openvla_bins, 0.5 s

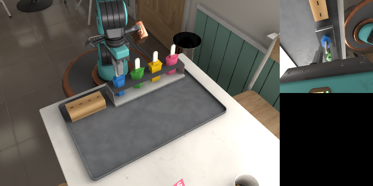R -81 -87 930, 1 68 73, -50 -63 59, 22. Camera 770, -2 -68 -73

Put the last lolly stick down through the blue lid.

127 97 95 127 129 127 135
